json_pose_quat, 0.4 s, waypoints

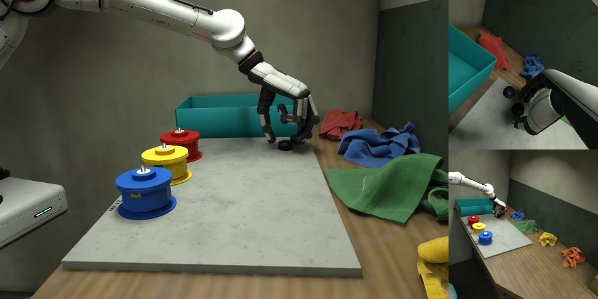R 685 452 849, 1 0 -100, 96 30 1, 49, tips 21 31 177, 33 102 178, 9 101 178, -14 57 94, -30 56 85. Base. Camera 898 -397 1095, -40 87 -30, 92 40 -5
{"arm": {"position": [0.685, 0.452, 0.849], "rotation": [0.001, 0.593, 0.805, 0.003], "gripper": 0.049, "thumb": [0.021, 0.031, 0.177], "index": [0.033, 0.102, 0.178], "middle": [0.009, 0.101, 0.178], "ring": [-0.014, 0.057, 0.094], "little": [-0.030, 0.056, 0.085]}, "base": [0.000, 0.000, 0.000]}

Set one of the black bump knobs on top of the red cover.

{"arm": {"position": [0.685, 0.452, 0.834], "rotation": [0.001, 0.590, 0.808, 0.002], "gripper": 0.041, "thumb": [0.021, 0.036, 0.177], "index": [0.033, 0.096, 0.178], "middle": [0.009, 0.096, 0.178], "little": [-0.029, 0.056, 0.084]}}
